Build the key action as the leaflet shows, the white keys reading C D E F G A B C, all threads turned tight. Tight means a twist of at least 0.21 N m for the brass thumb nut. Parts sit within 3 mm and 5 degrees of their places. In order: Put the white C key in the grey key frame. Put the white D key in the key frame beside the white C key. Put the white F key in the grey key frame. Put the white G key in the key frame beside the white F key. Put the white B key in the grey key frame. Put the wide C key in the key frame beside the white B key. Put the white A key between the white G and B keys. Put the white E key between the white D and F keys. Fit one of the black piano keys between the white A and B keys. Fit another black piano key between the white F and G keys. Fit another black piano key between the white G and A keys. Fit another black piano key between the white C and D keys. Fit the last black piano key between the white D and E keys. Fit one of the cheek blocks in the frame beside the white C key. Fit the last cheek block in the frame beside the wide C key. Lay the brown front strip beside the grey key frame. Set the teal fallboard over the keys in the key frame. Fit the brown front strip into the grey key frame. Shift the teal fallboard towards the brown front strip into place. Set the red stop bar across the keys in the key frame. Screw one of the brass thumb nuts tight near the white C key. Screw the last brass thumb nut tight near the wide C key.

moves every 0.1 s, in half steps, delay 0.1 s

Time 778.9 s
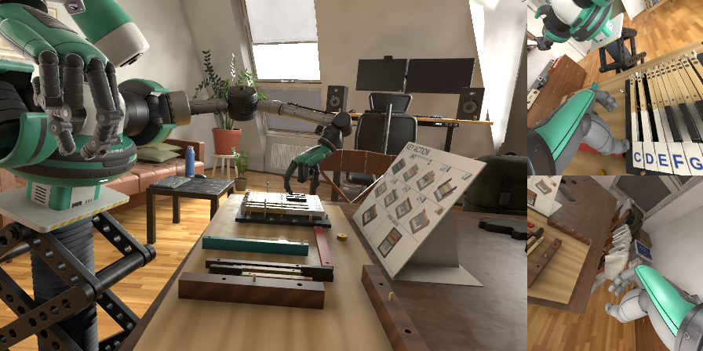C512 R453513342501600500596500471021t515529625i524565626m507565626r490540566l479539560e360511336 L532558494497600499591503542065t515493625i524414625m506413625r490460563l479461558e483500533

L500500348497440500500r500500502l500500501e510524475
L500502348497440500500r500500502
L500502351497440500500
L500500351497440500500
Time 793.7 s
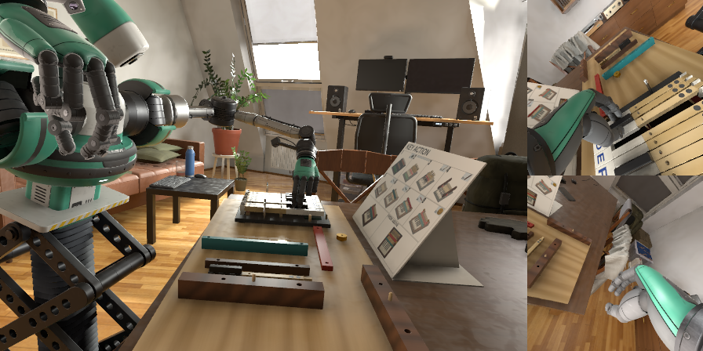C512 R453513343501600500596499471021t515529625i524565626m507565626r490540566l479539560e360511336 L530570505495600494504507600017t515469624i524438625m507437626r490459561l478460556e464507565

Li500499500
L499494498m499500499r500500502
L499476498r500500502l501500501
L496456493r500500502l501500501
L485444468
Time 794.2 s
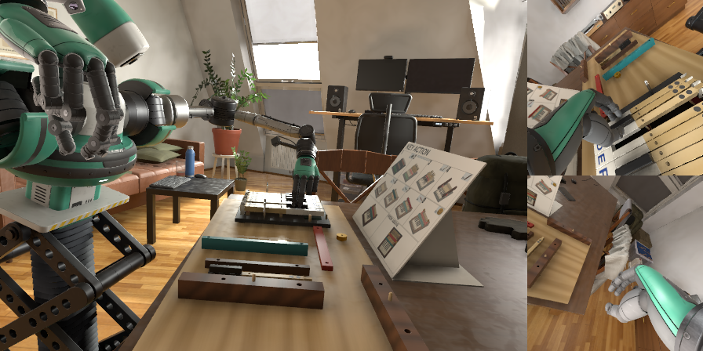C512 R453513343501600500596499471021t515529625i524565626m507565626r490540566l479539560e360511336 L530568505495600494504507600018t515469624i524437625m506437625r490459564l478460558e463507565

L473446436r500501501e500478497
L458464401502500499500r500501501e509478489
L448486380e517484483
L441502366499498498500e524486473
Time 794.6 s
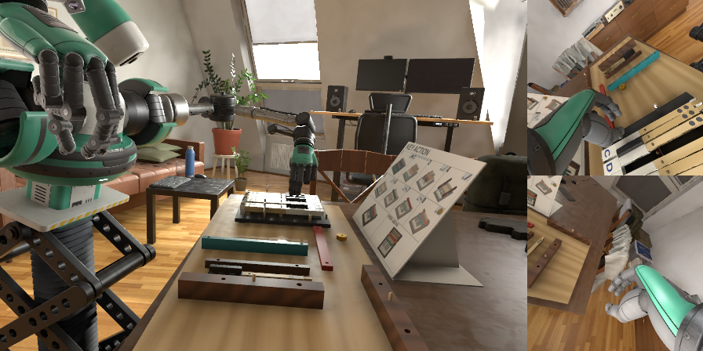C512 R453513343501600500596499471021t515529625i524565626m507565626r490540566l479539560e360511336 L526558493496600494504506600018t515469624i524437625m506437625r490460566l479461559e464503565

L441500363499498498500e531484465
L438496360e539476450
L437502361500500497500e545476436
L440498359e546470425
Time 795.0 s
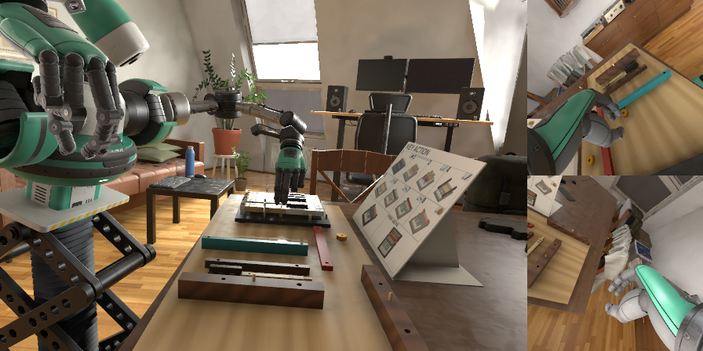C512 R453513343500600500596500471021t515529625i524565626m507565626r490540566l479539560e360511336 L515559466497600495504506600018t515469624i524437625m506437625r490460566l479461559e470500557

L441502360497498497500e544468416
L441500360497498497500e542466399
L441500360e536462389
L444504366e528464383
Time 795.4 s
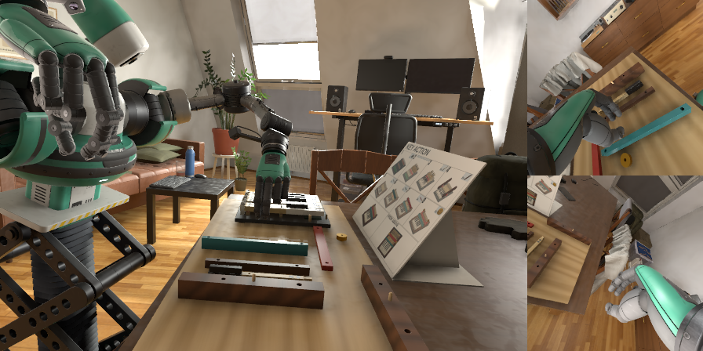C512 R453513342501600500596499471021t515529625i524565626m507565626r490540566l479539560e360511336 L503559437498600494503506600018t515469624i524437625m506437625r490460566l479461559e479493540

L450516379500498497500e518472384
L462540408
L476560439
L488560471
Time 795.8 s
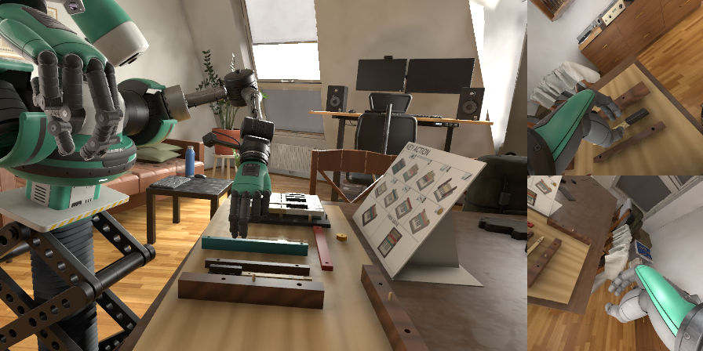C512 R453513342501600500596499471021t515529625i524565626m507565626r490540566l479539560e360511336 L493562413500600495503505600018t515469624i524437625m506437625r490460566l479461559e484488518

L496544490496500498500
L502524499
hold
hold
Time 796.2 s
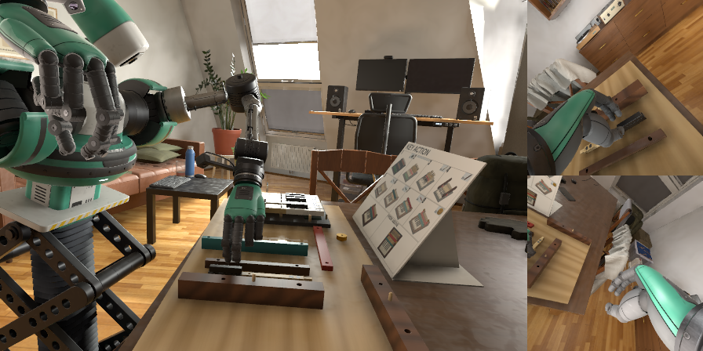C512 R453513343501600500596499471021t515529625i524565626m507565626r490540566l479539560e360511336 L492572409500600494503506600018t515469624i524437625m506437625r490460566l479461559e485492513

L500500500
L503510497
L505522496
L505530496e502510485
L502530499e501504489
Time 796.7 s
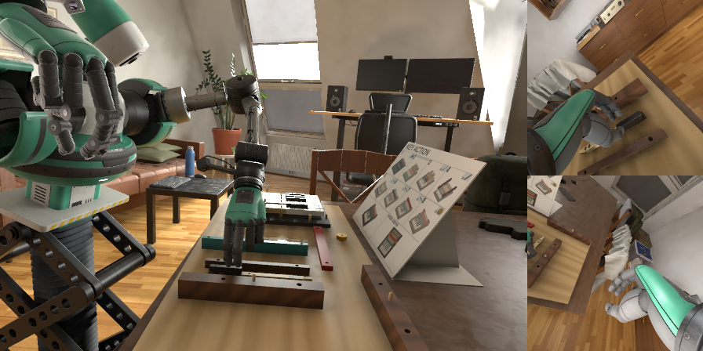C512 R453513343501600500596499471021t515529625i524565626m507565626r490540566l479539560e360511336 L492574409500600493503506600018t515469624i524437625m506437625r490460566l479461559e485493512

L500518500e501502492
Le500500500
hold
hold
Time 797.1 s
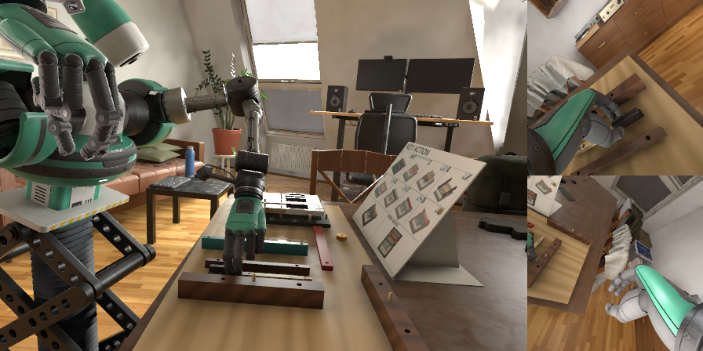C512 R453513342501600500596500471021t515529625i524565626m507565626r490540566l479539560e360511336 L492578408500600494503506600018t515469624i524437625m506437625r490460566l479461559e486494510

hold
Lt500495500i500505500m500504500
hold
L500500500t500495500i500505500m500504500
Lt500495500i500505500m500504500
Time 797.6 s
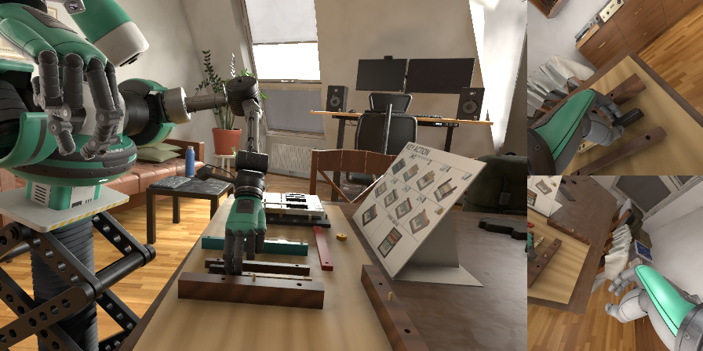C512 R453513342501600500596499471021t515529625i524565626m507565626r490540566l479539560e360511336 L492578408500600493503507600011t515466624i524440625m506440625r490460566l479461559e485494510

Lt500501500i499500500m500504500
Lt501496498i499502499m500501499
Lt501489496i499505498m500503498r500499498l500500499
Lt502482494i499508497m500505497r500500497l500500497
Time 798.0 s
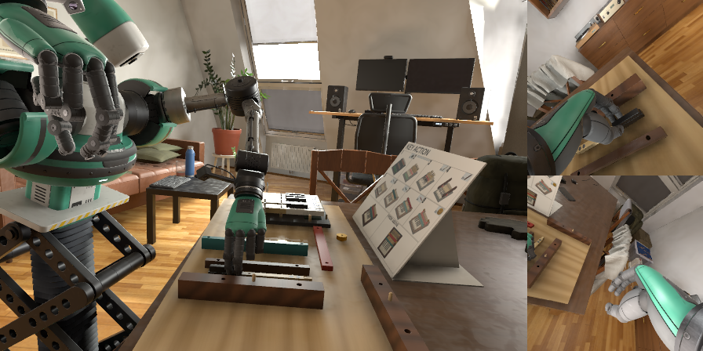C512 R453513342501600500596499471021t515529625i524565626m507565626r490540566l479539560e360511336 L492578408500600493503507600009t515466625i524442626m506442625r490460566l479461559e485494510

L500488500i498508497m500507497r500500497
L500468500i498509497r500500497l501499498
L501436502r500500497l501499498
L500402503500498500500r500500497l501499498
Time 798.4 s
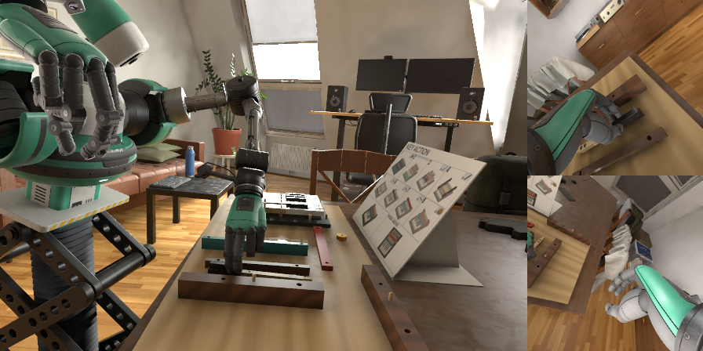C512 R453513342501600500596500471021t515529625i524565626m507565626r490540566l479539560e360511336 L493576408500600493503506600007t515463624i523442625m507441625r490460562l479460556e485493511

L506392519502484499500r500500497l500500498e475428532
L514406543502462499500
L518440564502444499500r500499497l500500498
L522470571502438499500
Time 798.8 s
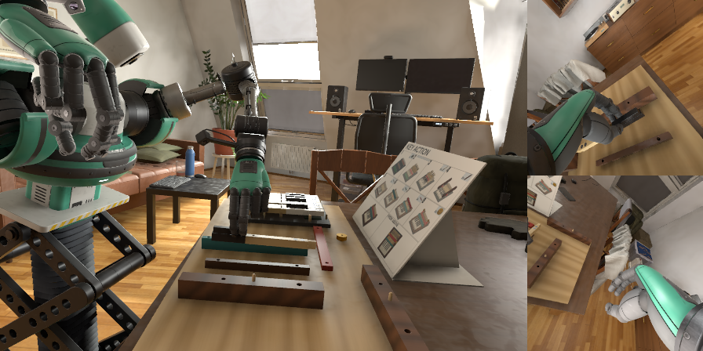C512 R453513342501600500596500471021t515529625i524565626m507565626r490540566l479539560e360511336 L494557412502600494491506599007t515463624i524442625m507441625r490460559l479460554e481480517

L524492572502438499500e424394492
L525500574503436500500i499508497r499499499l500499499e451440514
L525502577502432499500e490498549
L527502580502426499500e518542575
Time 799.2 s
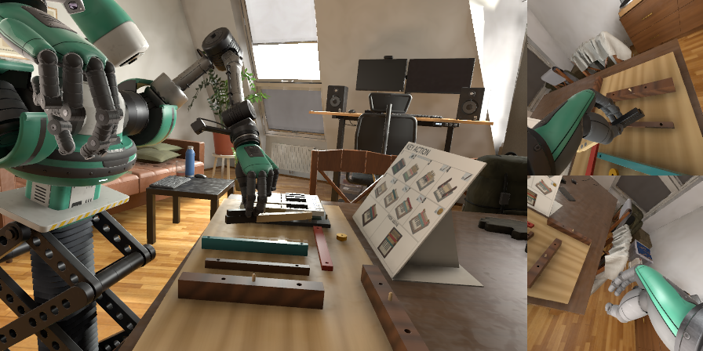C512 R453513342501600500596499471021t515529625i524565626m507565626r490540566l479539560e360511336 L498553426504600495451506587007t515463624i524442625m507441625r490459557l479459552e467461520

L530500586502422499500m499508496r500498499e527564577
L530498588503420497500e527568567
L530498588503420497500e522562552
L530500588504420499500e518552535
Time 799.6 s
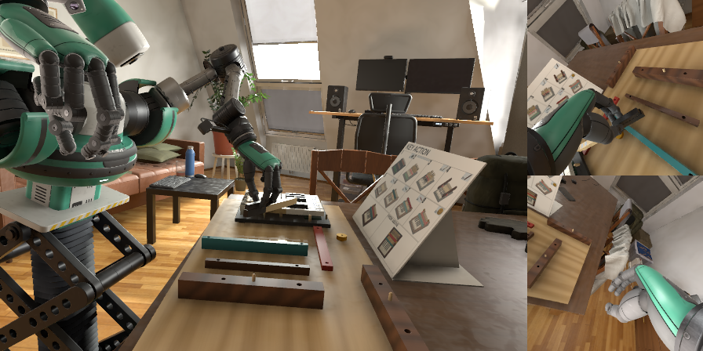C512 R453513343501600500596499471021t515529625i524565626m507565626r490540566l479539560e360511336 L504552444506600498414507550006t515464624i524443625m506442625r490457556l478458551e471471535

L532502591503418500500
L532502591504418502500
L532502591504418502500
L532500591504418502500e500500497
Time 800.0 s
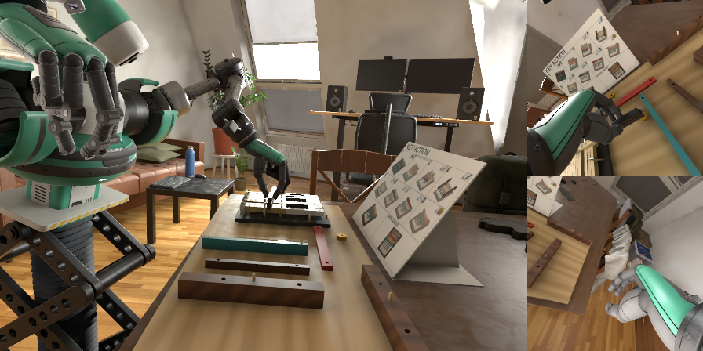C512 R453513343501600500596499471021t515529625i524565626m507565626r490540566l479539560e359511336 L510553462506600502400506497006t515464624i524443625m506442625r490457556l478458551e473478541

L532500591504418502500e500500497
L532500591504418502500e502502499
L532500591504418502500e504508502
L532500591503418503500e504510505
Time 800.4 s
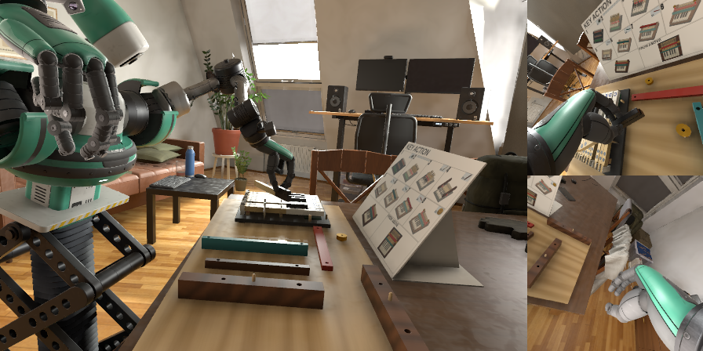C512 R453513342501600500596499471021t515529625i524565626m507565626r490540566l479539560e360511336 L516553480503600505417505444006t515464624i524443625m506442625r490457556l478458551e473479542

L531500593503418503500e504514507
L531500590503420503500e505518506
L530502588503424503500e505518506
L526516575501434502500e507520505
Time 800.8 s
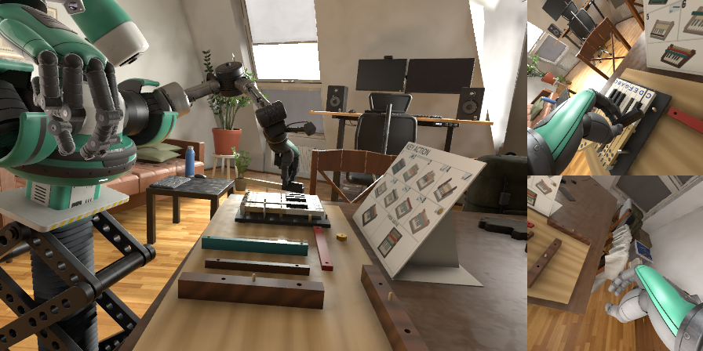C512 R453513343501600500596499471021t515529625i524565626m507565626r490540566l479539560e360511336 L522552498498600506459504409006t515464624i524443625m506442625r490457556l478458551e473481543

L521536561501448502500e510524502
L513548539501466502500e513526497
L506546519501484502500e510518494
L501530504
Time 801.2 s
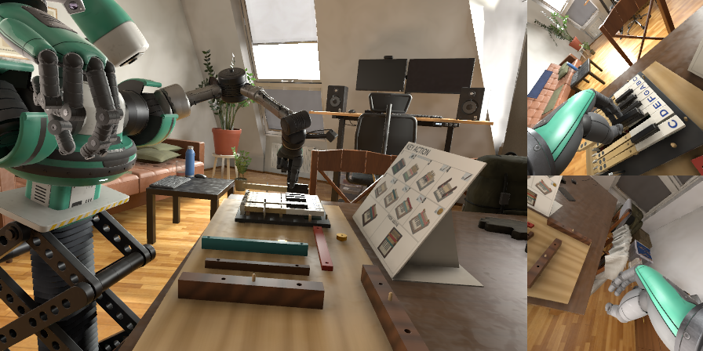C512 R453513343501600500596499471021t515529625i524565626m507565626r490540566l479539560e360511336 L526558511495600505496504400006t515464624i524443625m506442625r490457556l478458551e475486544

L499514498
hold
hold
hold
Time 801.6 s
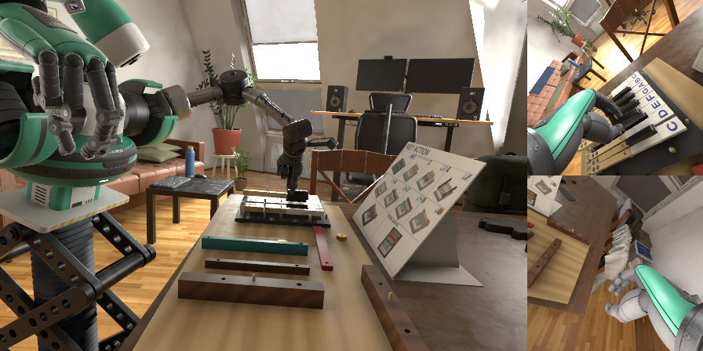C512 R453513342501600500596499471021t515529625i524565626m507565626r490540566l479539560e360511336 L526563511495600505498505400006t515464624i524443625m506442625r490457556l478458551e476487543

L500500500
L500504500499498498500
L498508501499494498500
L498510501
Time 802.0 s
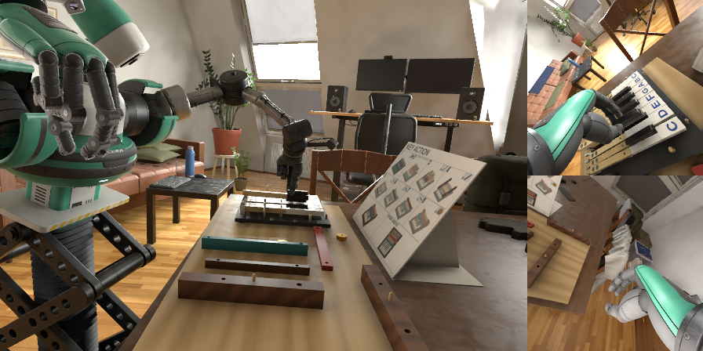C512 R453513342501600500596499471021t515529625i524565626m507565626r490540566l479539560e360511336 L526563511495600504499504400006t515464624i524443625m506442625r490457556l478458551e476487543

L498510501500494500500
L498510501
L498510501502496499500
L500510500
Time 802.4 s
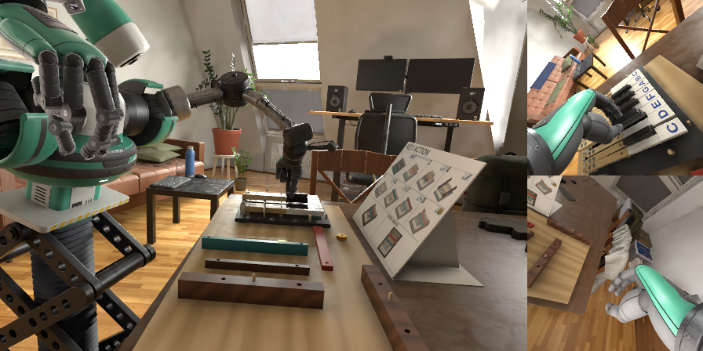C512 R453513342501600500596499471021t515529625i524565626m507565626r490540566l479539560e360511336 L526565512495600504502504400006t515464624i524443625m506442625r490457556l478458551e476488543

L500510500
L500508500
L498506501
L498502501500498500500
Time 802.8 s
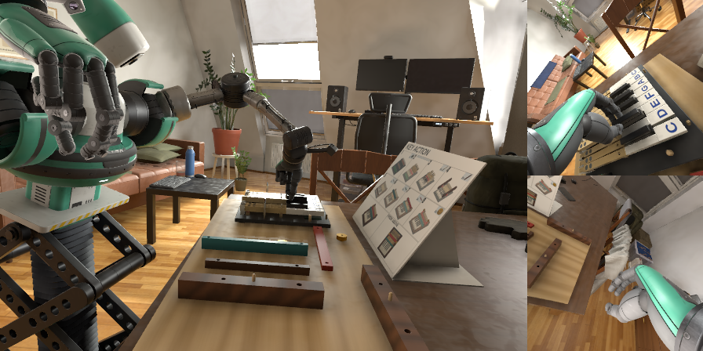C512 R453513342501600500596499471021t515529625i524565626m507565626r490540566l479539560e360511336 L526567512496600505503505400006t515464624i524443625m506442625r490457556l478458551e477489542

L498502501
L499500498500502500500
L500502497498506501500
L500500497
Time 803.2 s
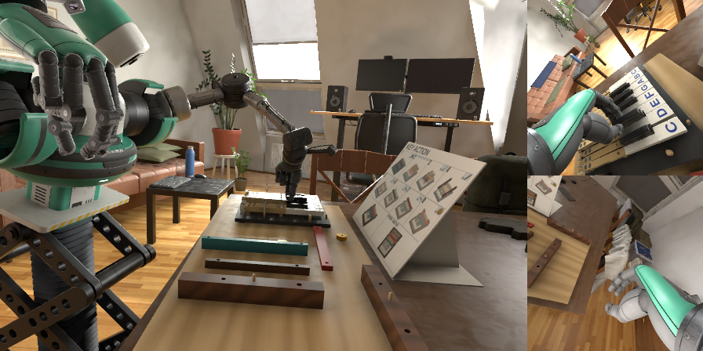C512 R453513342501600500596499471021t515529625i524565626m507565626r490540566l479539560e360511336 L526568512496600505502505400006t515464624i524443625m506442625r490457556l478458551e477489542

L499500498500502500500
L500502500
L500506503500498500500
L500508503
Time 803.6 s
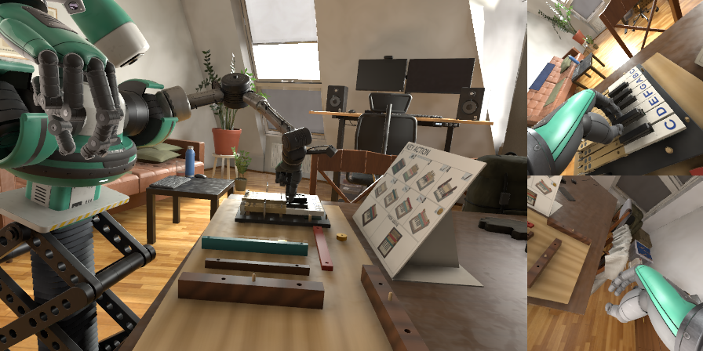C512 R453513342501600500596499471021t515529625i524565626m507565626r490540566l479539560e360511336 L526568511495600505501505400006t515464624i524443625m506442625r490457556l478458551e477490542

L500508500500498500500
L500508500
L500506500
hold
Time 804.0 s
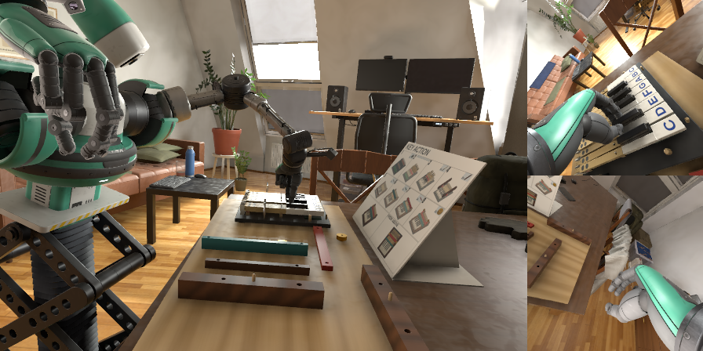C512 R453513342501600500596499471021t515529625i524565626m507565626r490540566l479539560e360511336 L526570512495600505502505400006t515464624i524443625m506442625r490457556l478458551e478490542

hold
Lt503485495i498507498
Lt501493498i499503499m500504498
Lt500501500i501500500m500499500
Li500499500
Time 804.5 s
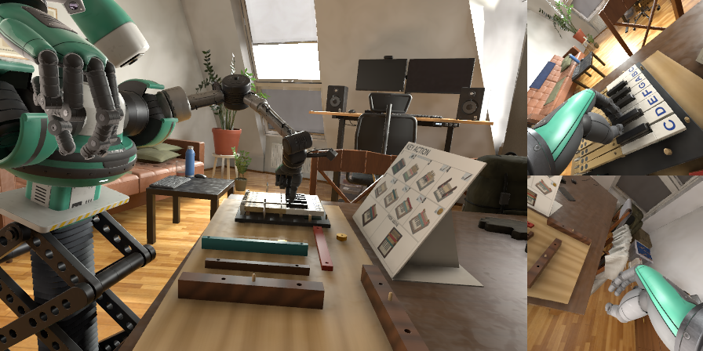C512 R453513342501600500596499471021t515529625i524565626m507565626r490540566l479539560e360511336 L526570512495600505502505400008t515464624i524442625m506441625r490457556l478458551e478491542

Lt500501500i500498500m500498500
Lt500501500i500498500m500498500
Lt500503500i500497500m500497500
Lt500509500i500491500m500491500r500501502l500501503
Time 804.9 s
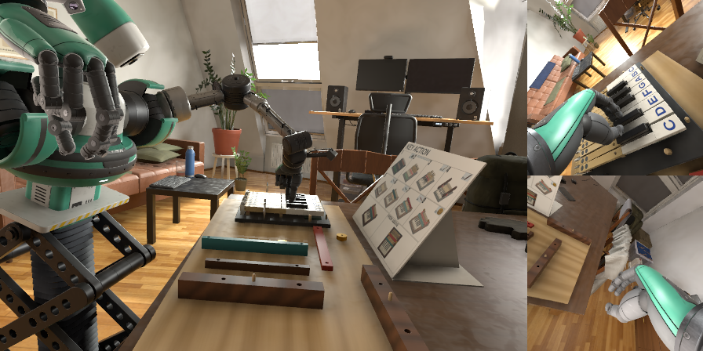C512 R453513342501600500596499471021t515529625i524565626m507565626r490540566l479539560e360511336 L526570512495600505502505400012t515466624i525440625m506439625r490457556l478458551e478491542

Lt500512500i499488500m500489500r500502506
Lr500502504l501503504
Lt500510500r500503504l501502503
Lt500511501r500502504l501501503
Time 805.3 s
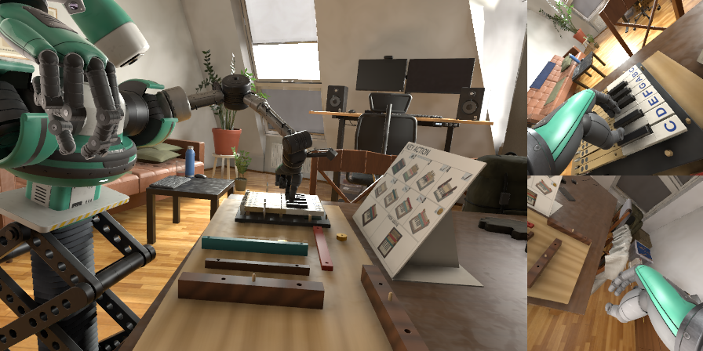C512 R453513343501600500596499471021t515529625i524565626m507565626r490540566l479539560e360511336 L526570512495600505502505400028t515472623i524428625m506429625r490459561l479461555e478491542

Lt500512501
Lt500513501m500497501l500500502
Lt500514501r500500502
Lt500515502l500500502
Lt500515502i500498500r500499501
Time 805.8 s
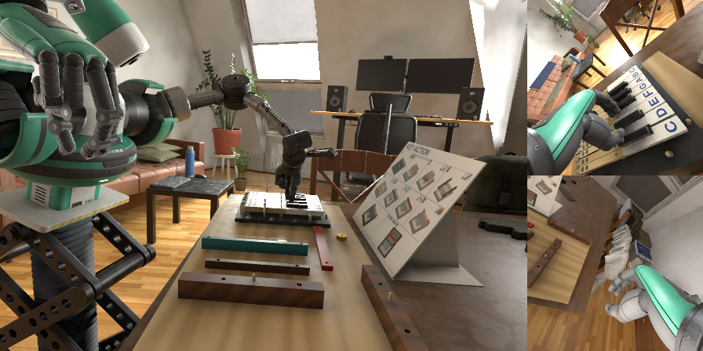C512 R453513343501600500596499471021t515529625i524565626m507565626r490540566l479539560e360511336 L526570512495600505502505400030t515474623i524428625m506429625r490461565l479461559e477490542

Lt500516502m500497501r500499501
Lt500517502m500496501
L500490494t500518501
L499474493t500519501
L494452481499510498500t500519501m500497501
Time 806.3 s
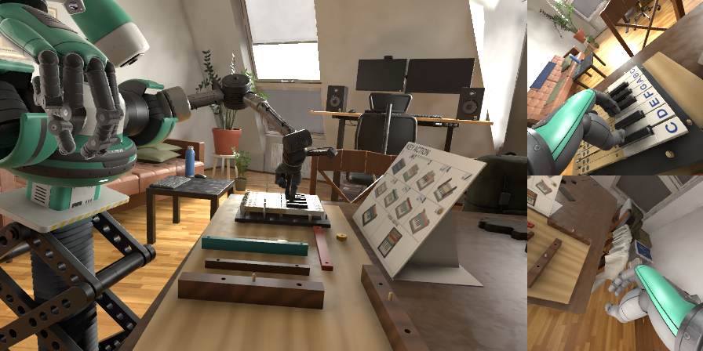C512 R453513343501600500596499471021t515529625i524565626m507565626r490540566l479539560e360511336 L526569512495600505502505400035t516476624i524427625m506426626r490460566l479461560e477490542

L487438461500526500500i500501500m500501500e487462498
L480446441500546500500t500496500i500501500m500502499
L474472422500560500500t500488500
L469494410500570500500t500488500m500501500
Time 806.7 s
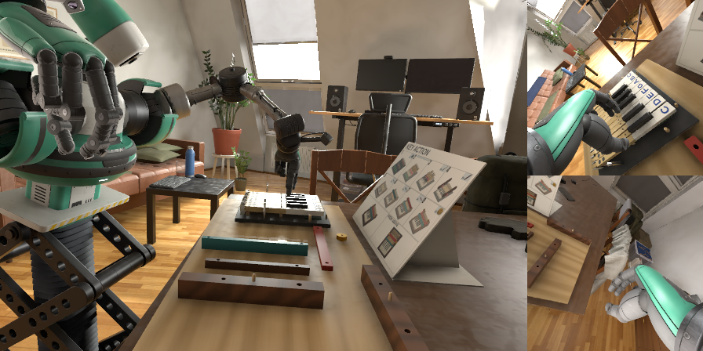C512 R453513342501600500596499471021t515529625i524565626m507565626r490540566l479539560e360511336 L523559503497600505480504402047t515489625i524427625m506426625r490460566l479461560e475484542

L467500404500576500500
L466500400499578498500e502480475
L466500400499578498500e502480475
L466498400499578498500e502482475
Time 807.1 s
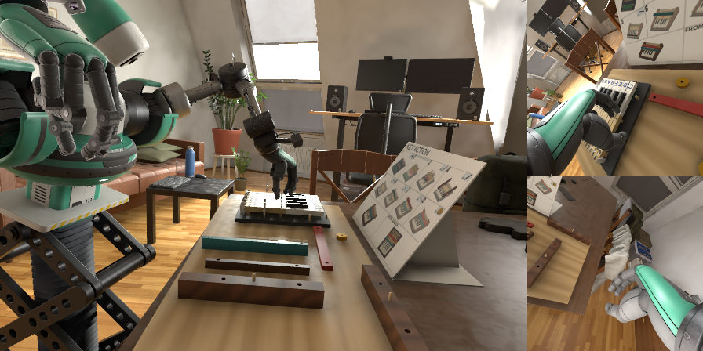C512 R453513343500600500596500471021t515529625i524565626m507565626r490540566l479539560e360511336 L517559484501600506434505425038t515480625i524428625m506427625r490460566l479461560e476481538

L466500400498578501500e503488479
L467502401498576501500e504494480
L467500401498576501500e504494483
L467500401498578501500e504496483
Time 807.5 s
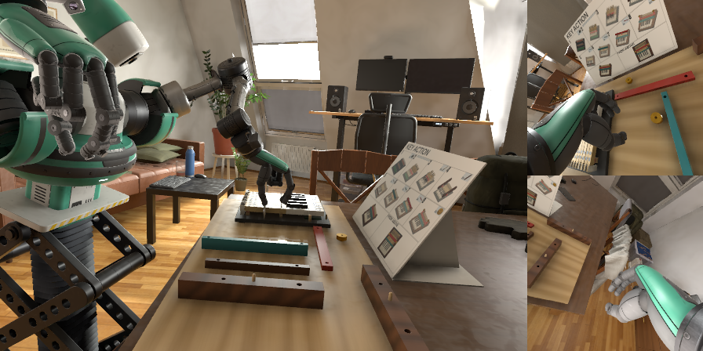C512 R453513343501600500596500471021t515529625i524565626m507565626r490540566l479539560e360511336 L511559464504600505405505469037t515480625i524428625m506427625r490460566l479461560e477478532

L467498401496578501500e504498486
L467502401496578501500e507504483
L467500401497578503500e508508482
L468500400498578501500e510508478
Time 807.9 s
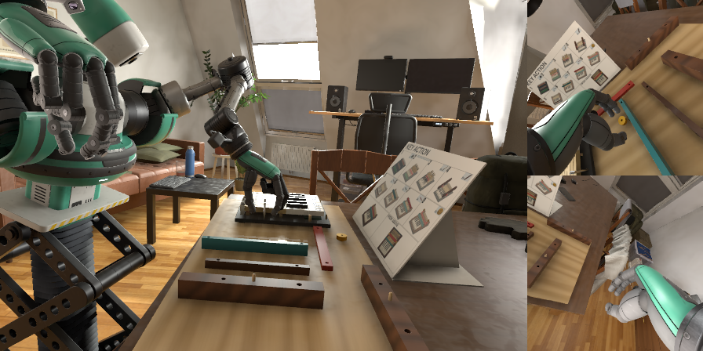C512 R453513343501600500596499471021t515529625i524565626m507565626r490540566l479539560e360511336 L504558443505600502403505523037t515480625i524428625m506427625r490460566l479461560e478478528

L470500402497578503500e510510475
L470500402496578501500e511510470
L470500402496576501500e513516460
L470498399497578503500e512514453
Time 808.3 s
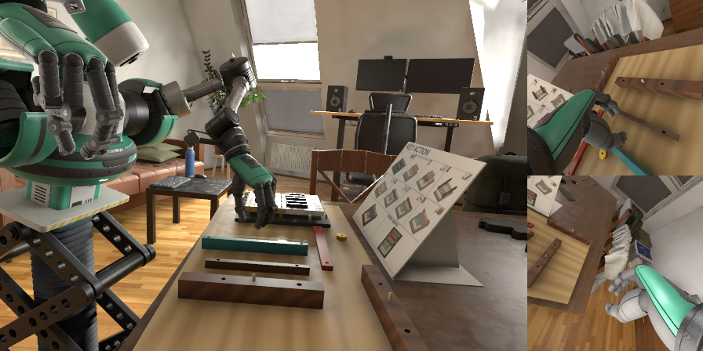C512 R453513343501600500596499471021t515529625i524565626m507565626r490540566l479539560e360511336 L498559423505600499429504570037t515480625i524428625m506427625r490460566l479461560e480479522

L471498400497578503500
L473500402497576503500
L474500406497572503500
L477516419497560503500
